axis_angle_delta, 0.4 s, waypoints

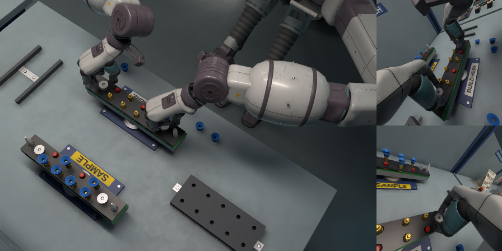R 753 -143 103, 0 -1 -100, 77 -64 0, 12, tips 20 35 153, 23 79 155, 9 56 78. L 742 87 102, 2 1 -100, -77 64 -1, 11, tips 22 -37 153, 23 -80 154, 9 -56 79. Base. Camera 1088 428 1058, -36 -27 -89, -63 78 2

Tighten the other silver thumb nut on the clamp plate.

right position: 0.1 0.0 0.0; rotation: 0.00 0.00 1.00 18.4; gripper: 1.4; thumb: 0.1 -0.2 0.0; index: 0.0 0.3 0.0; middle: 0.0 0.0 0.0
left position: 0.0 0.0 -0.2; rotation: 0.00 0.00 1.00 18.6; gripper: 1.3; thumb: 0.0 0.1 0.0; index: 0.0 -0.1 0.0; middle: 0.0 0.0 0.0
base: 0.0 0.0 0.0
